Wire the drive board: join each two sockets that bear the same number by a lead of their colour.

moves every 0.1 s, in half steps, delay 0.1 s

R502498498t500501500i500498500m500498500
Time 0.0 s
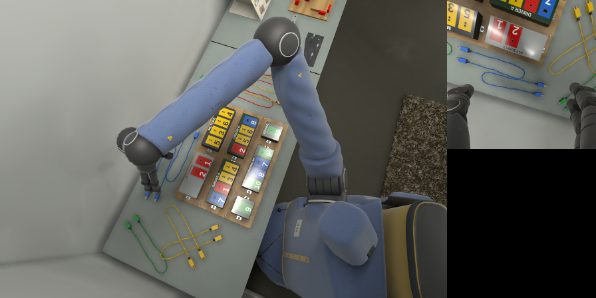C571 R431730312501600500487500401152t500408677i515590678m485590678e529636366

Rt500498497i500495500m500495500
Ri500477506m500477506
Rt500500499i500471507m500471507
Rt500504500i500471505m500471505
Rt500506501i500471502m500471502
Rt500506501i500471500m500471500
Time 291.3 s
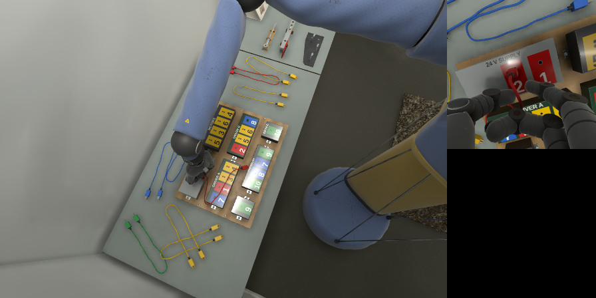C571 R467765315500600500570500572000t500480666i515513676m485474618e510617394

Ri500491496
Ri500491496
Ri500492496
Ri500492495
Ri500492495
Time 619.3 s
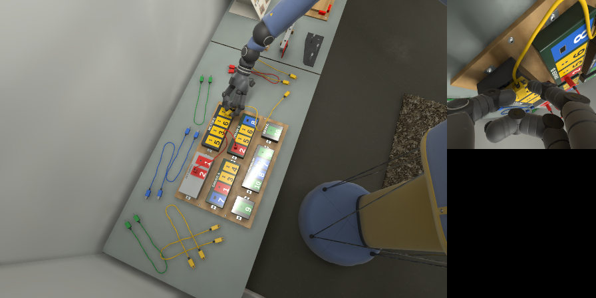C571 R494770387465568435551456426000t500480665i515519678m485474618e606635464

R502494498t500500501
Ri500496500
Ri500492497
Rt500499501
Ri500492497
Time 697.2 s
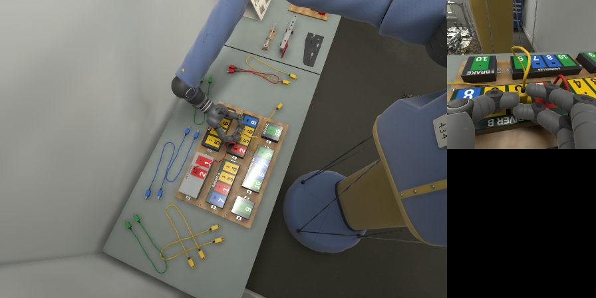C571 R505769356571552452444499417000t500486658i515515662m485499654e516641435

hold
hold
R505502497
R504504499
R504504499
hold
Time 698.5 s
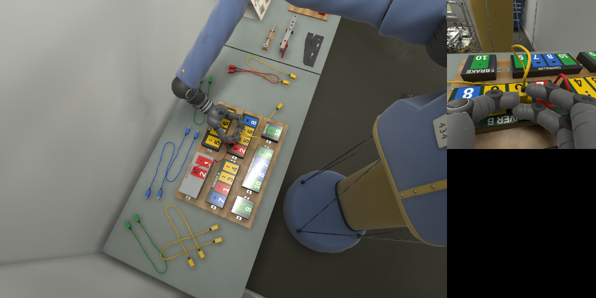C571 R505770357571552452444499417000t500486658i515515662m485498654e516642434

hold
R505504497
hold
hold
R506502499
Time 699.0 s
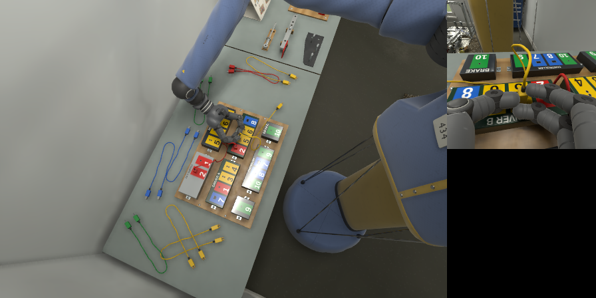C571 R505771356571552452444499417000t500486658i515515662m485498654e516642434

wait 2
R506504499
R506506499
R506508499
hold
Rm500494495
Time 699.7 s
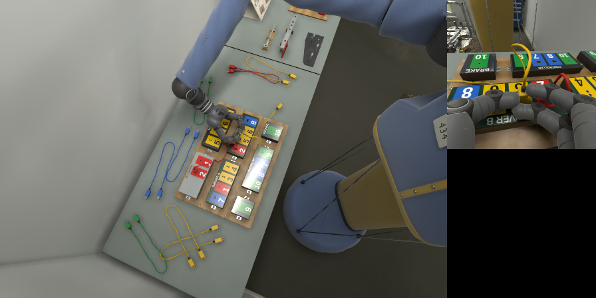C571 R506771356571552452444498417000t500486658i515515661m485498654e516642434

hold
hold
R508506500t500505498
R508508500
R508510500i500494498
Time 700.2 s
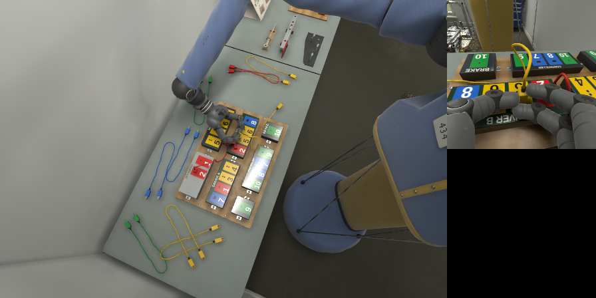C571 R506771356571552452444498417000t500486658i515515661m485498654e516643434

hold
hold
Rm500494495
hold
hold
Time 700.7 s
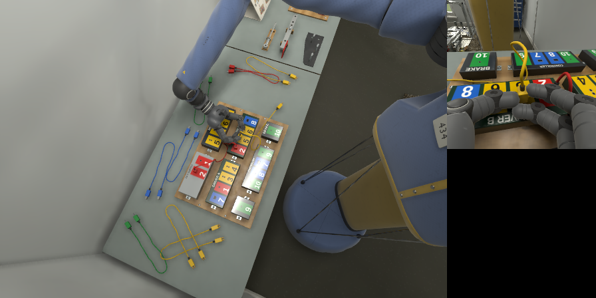C571 R506772357571552452444499417000t500486658i515516661m485498654e516643434

R504504497
R506506499
hold
Rm500496497
Rt500505498i500495498
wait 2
R504504497
R504502497
R504498497m500498498
R502496498
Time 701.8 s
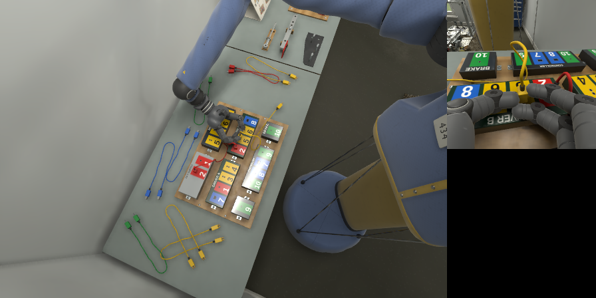C571 R506772357571552452444499417000t500485658i515516661m485497654e516643434

R502494498
hold
R504494497
hold
hold
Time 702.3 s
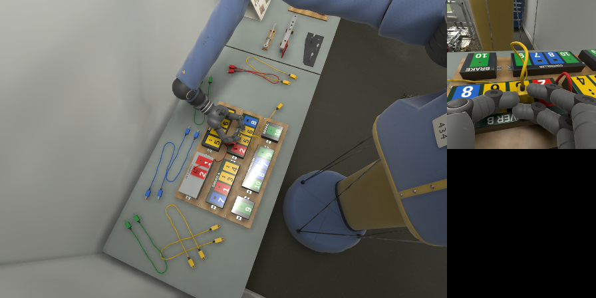C571 R506772357571552452444499417000t500485659i515516662m485498654e516643434

R502496498
hold
hold
Rt500498500i500499498m500517506
Rt500492501i500505498m500522506
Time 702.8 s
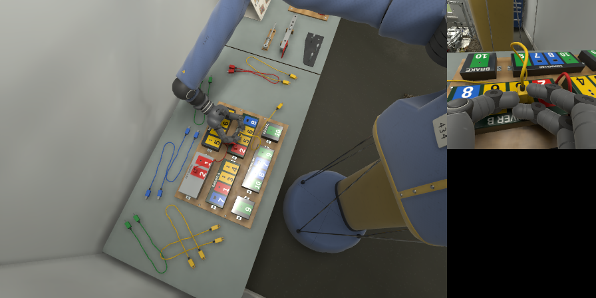C571 R506772357571552452444499417000t500485659i515516662m485498654e516643434

Rt500491501i500506498m500521506
Rt500492500i500507498m500514503
Rt500497499m500509501
Rt500500499
Rm500505501
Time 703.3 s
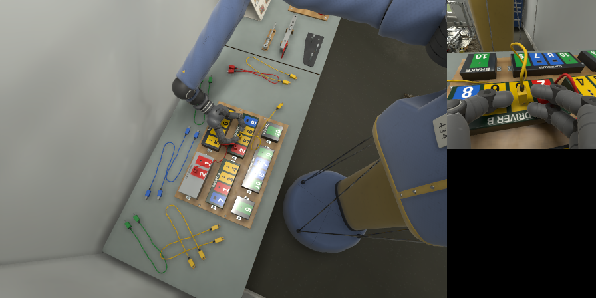C571 R506772357571552452444499417023t500476659i515523659m485521660e516643434

Rt500501500
Rm500502501
Ri500499501
Rm500501501
Ri500498501
R503496495501502504500m500500501
R503494495504506507500i500498500
R505494497504510509500
R504492497504510509500m500499500
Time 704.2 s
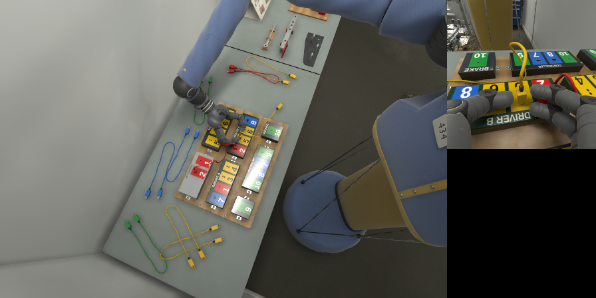C571 R506772356569554451443498418022t500477658i515521660m485523661e518642437

R503492495504510509500m500498499
R503492493504510509500
R503494495504510509500
R503494495504508507500m500499500
R503494495501506506500
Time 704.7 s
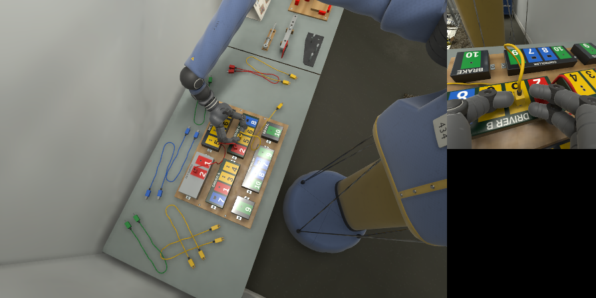C571 R506771355560561448436496423021t500477659i515520660m485521660e526641447

hold
hold
hold
hold
R502496500
R502496502
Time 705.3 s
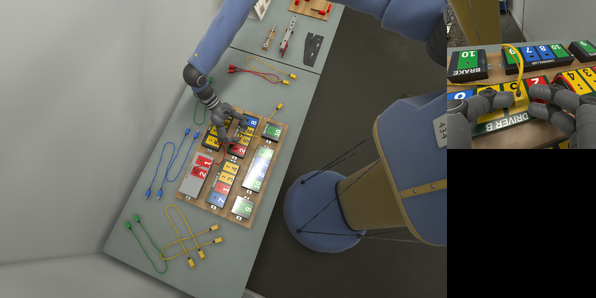C571 R506770355557563446435495425021t500477659i515520660m485521660e529641449

hold
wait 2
Rt500505500i500495500m500495500
hold
Rm500495500
Rt500504500i500495500m500495500
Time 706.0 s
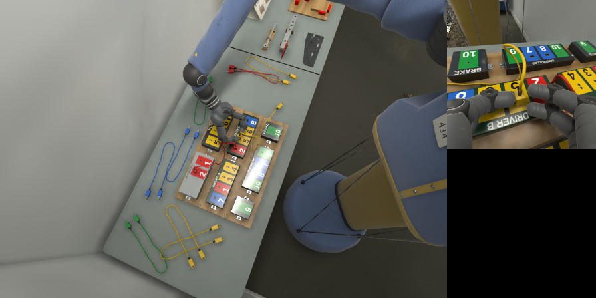C571 R506770355557563446435495425015t500480659i515517660m485518660e529641449

Ri500495500m500495500
Rt500503500m500495500
Rt500503498i500497499m500497498
Rt500512493i500491495m500490494
Rt500519487i500485491m500483490
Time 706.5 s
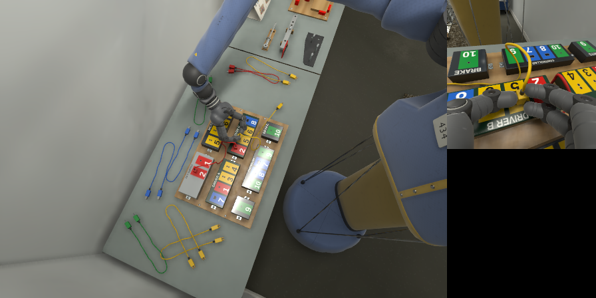C571 R506770355557563446435495425009t500482660i515513660m485514661e529641449

Rt500521486i500483490m500481489
Rt500521485
R504498497t500522485i500483490
Rm500481489
hold
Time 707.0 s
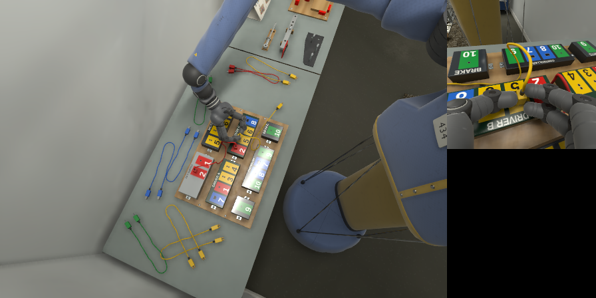C571 R506770355557563447435495424008t500483659i515513660m485514661e529641449

hold
R504500497
R504502497
R504504497
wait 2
Re493500493
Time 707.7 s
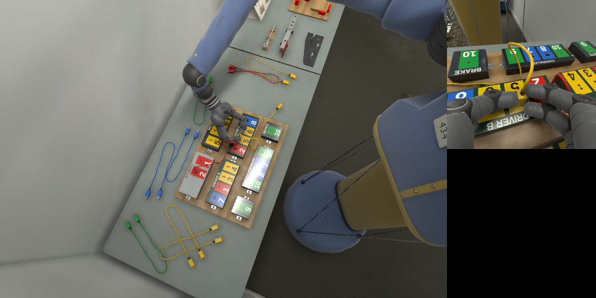C571 R506770355557563447435494424008t500483659i515513660m485514661e528641449

R504506497
R504508497
R504510499
R504508499
hold
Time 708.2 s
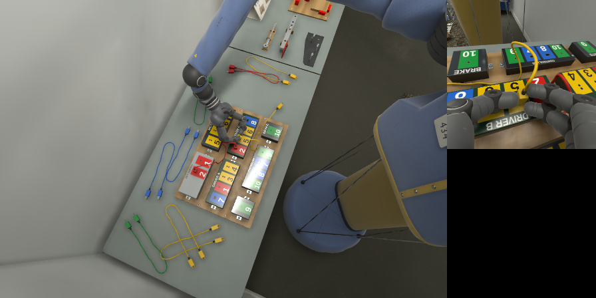C571 R506770355557562447435494424007t500485658i515514661m485514661e528640448

hold
R504510499
R506512499
R506514499
hold
R504512499
hold
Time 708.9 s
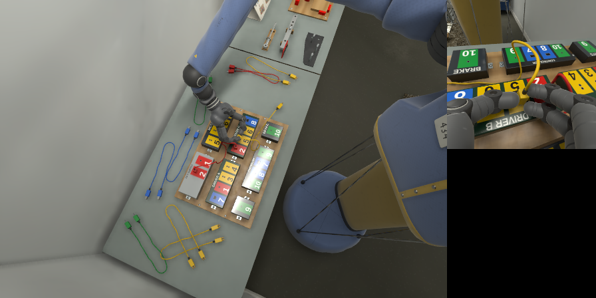C571 R506771355557562447435494424007t500485657i515515660m485514662e528641448

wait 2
R506510499
hold
R506508499
R506506499
R504502499
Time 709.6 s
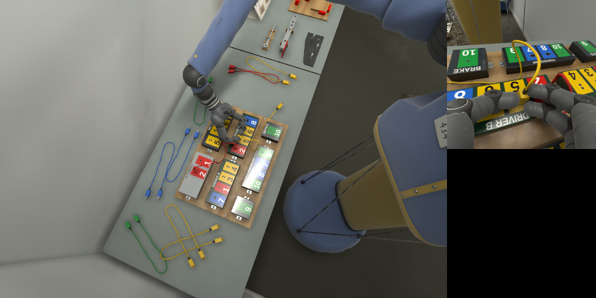C571 R506771355557563447435494424007t500486657i515515660m485514662e528641448

R504500499
R504498497
R504496497
hold
Rt500519489i500479489m500480487
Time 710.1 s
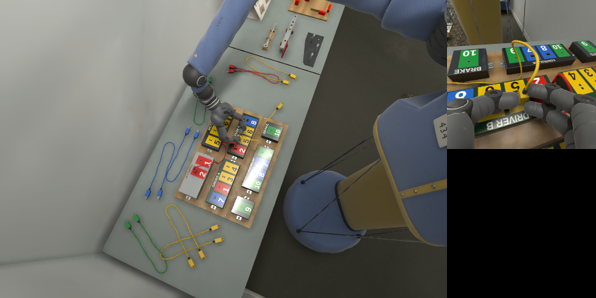C571 R506771355557563447435494424007t500486657i515515661m485515662e528640449

hold
hold
hold
hold
hold
